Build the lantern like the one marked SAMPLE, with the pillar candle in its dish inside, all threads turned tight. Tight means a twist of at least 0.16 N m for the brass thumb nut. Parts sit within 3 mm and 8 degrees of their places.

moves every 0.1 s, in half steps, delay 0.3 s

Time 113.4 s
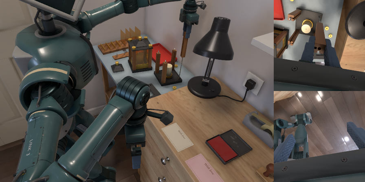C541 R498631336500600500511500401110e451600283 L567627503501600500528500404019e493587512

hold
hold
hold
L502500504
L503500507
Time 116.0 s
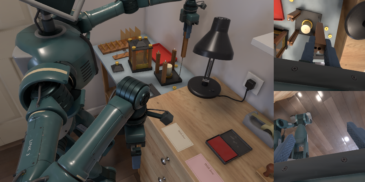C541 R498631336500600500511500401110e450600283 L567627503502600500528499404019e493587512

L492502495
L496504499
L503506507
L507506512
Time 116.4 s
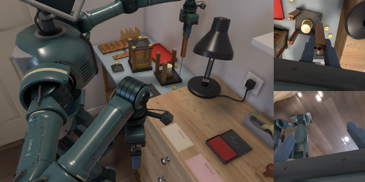C541 R498631336500600500511500401110e451600283 L567627503502600500528500404019e493587512

L507506512502500501500
L501506506
L498506499
hold
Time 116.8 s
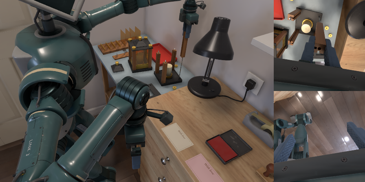C541 R498631336500600500511500401110e450600283 L567627504501600499528499404019e494587512

L498506499
hold
hold
L504506498
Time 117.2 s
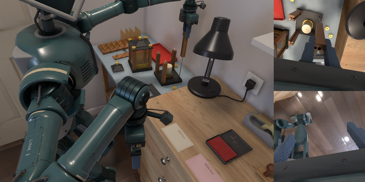C541 R498631336500600500511500401110e451600283 L567627504502600500528500404019e493587512

L508504495
L502504497
L496506502
L491506506
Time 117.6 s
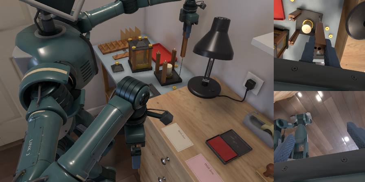C541 R498631336500600500511500401110e451600283 L567627503501600501528501404019e494587511

L488506507
L496506502
L504506498
hold
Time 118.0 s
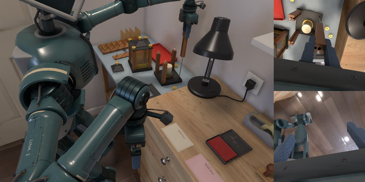C541 R498631336500600500511500401110e450600283 L566627504502600500528500404019e492588514

hold
hold
L503502499
L503496499
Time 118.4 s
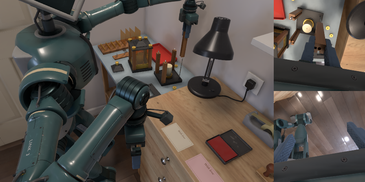C541 R498631336500600500511500401110e451600283 L566627504501600501528501404019e493587512

L503490499
L501484498
hold
hold
hold
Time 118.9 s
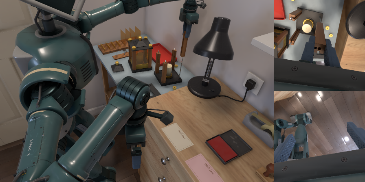C541 R498631336500600500511500401110e451600283 L567626504501600500528500404019e493587512

hold
L500504500
L503508499
L503512499500498500500
L501512498
L500512500
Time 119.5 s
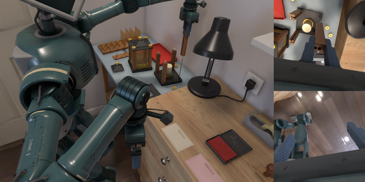C541 R498631336500600500511500401110e451600283 L567625503501600500528500404019e493587511

L500512500
L500500500
hold
hold
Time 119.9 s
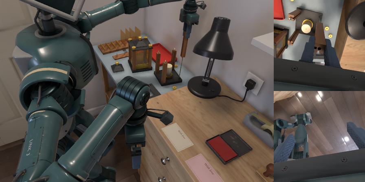C541 R498631336500600500511500401110e451600283 L567627503501600500528500404019e493588512

hold
hold
hold
L502500504
L503500507
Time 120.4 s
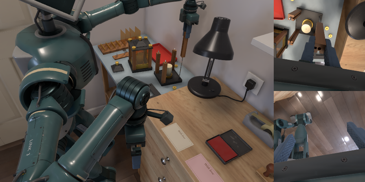C541 R498631336500600500511500401110e450600283 L567627503501600500528500404019e494588512

L501500503
L498502496
L495502492
L495502492
L499502497
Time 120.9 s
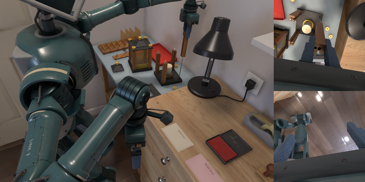C541 R498631336500600500511500401110e451600283 L567627504501600500528500404019e494588512

L502504504
hold
hold
hold
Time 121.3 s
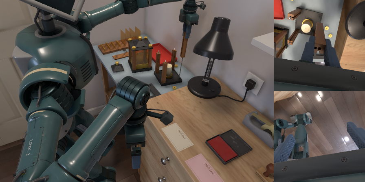C541 R498631336500600500511500401110e451600283 L567627503501600500528500404019e493588512

L499502504
L497500505
L499502504
L504502498
L508504495
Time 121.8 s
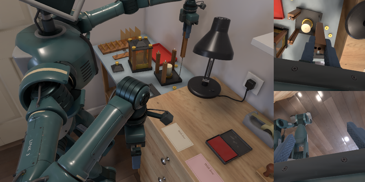C541 R498631336500600500511500401110e451600283 L567627504501600500528500404019e493588512

L509504494
L503504499
L499504502
L498504503
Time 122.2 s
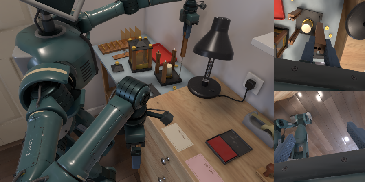C541 R498631336500600500511500401110e451600283 L567627503500600501528501404019e494588511

hold
hold
hold
L497502498
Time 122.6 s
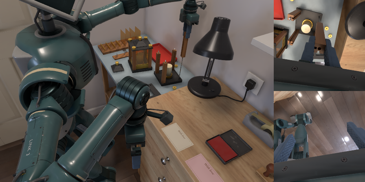C541 R498631336500600500511500401110e450600283 L567627503501600500528500404019e494588512

L494502494
L497502498
L504504505
L507504512
L507504512
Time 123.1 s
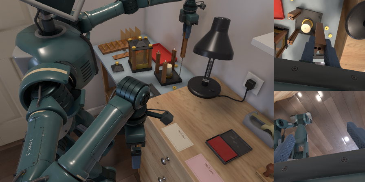C541 R498631336500600500511500401110e451600283 L567627503501600500528500404019e493588512

L504504505
L499504497
L498504496
hold
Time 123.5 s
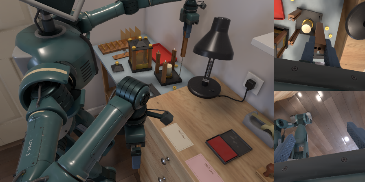C541 R498631336500600500511500401110e451600283 L567627504501600500528500404019e494588511

hold
L503504495
L507504490499502502500
L503506492
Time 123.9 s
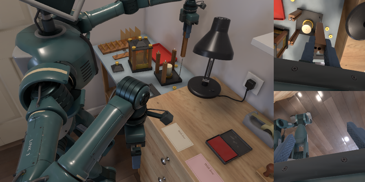C541 R498631336500600500511500401110e451600283 L567627504501600501528500404019e494588512

L494506501
L488506507
L488506507
L498508503
